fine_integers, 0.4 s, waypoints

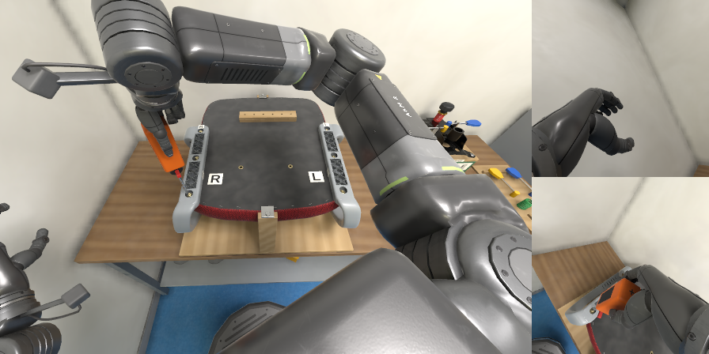R 431 -17 441, -1 5 -100, 100 0 -1, 36, tips 15 20 124, 24 71 125, 7 72 125, -10 43 56, -22 41 51. L 447 278 352, 95 -8 -29, -30 -23 -93, 60, tips 15 -9 124, 21 -84 125, 4 -84 125, -13 -85 121, -28 -87 109. Base. Head -29 50. Camera 60 -36 712, 56 -31 -77, -49 -87 0
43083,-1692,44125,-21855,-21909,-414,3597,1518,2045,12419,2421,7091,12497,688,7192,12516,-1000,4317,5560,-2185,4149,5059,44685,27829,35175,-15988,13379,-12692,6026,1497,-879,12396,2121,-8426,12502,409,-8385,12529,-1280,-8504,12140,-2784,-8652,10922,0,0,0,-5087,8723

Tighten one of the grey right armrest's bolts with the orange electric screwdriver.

43057,-1695,44358,-21848,-21908,-406,2105,1918,5345,11319,2231,5506,12034,528,5633,11937,-1005,4313,5526,-2143,4153,5071,44707,27840,35168,-15973,13385,-12679,6004,1578,-960,12401,2118,-8443,12502,413,-8473,12477,-1284,-8508,12137,-2782,-8648,10923,-9,11,-1,-5103,8721
